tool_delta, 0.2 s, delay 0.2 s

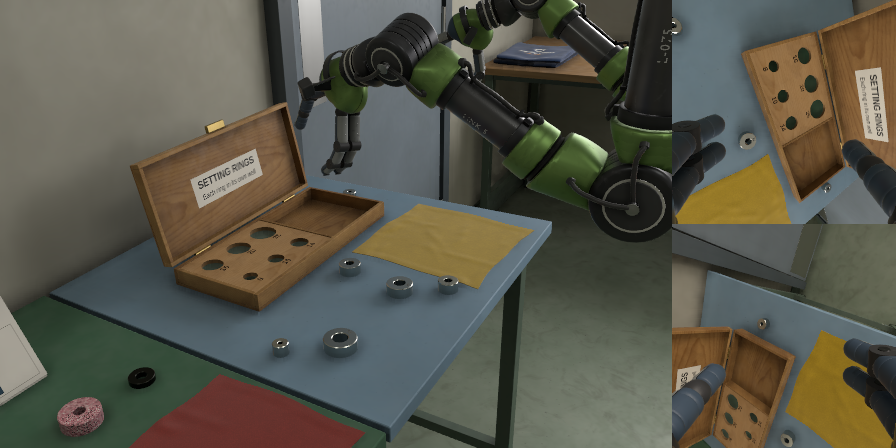R 207 335 1391, -42 87 27, 88 46 -13, 90, tips 0 -54 146, 12 53 147, -12 53 147. L -48 336 1009, -41 87 28, -46 -47 75, 90, tips 0 54 146, 12 -53 147, -12 -53 147. Base. Camera 625, -2 43 90, 100 6 0

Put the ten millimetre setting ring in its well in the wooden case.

R492521538500500500501t500500500i500500500m500500500 L492480537500500500501t500500500i500500500m500500500 B500500500
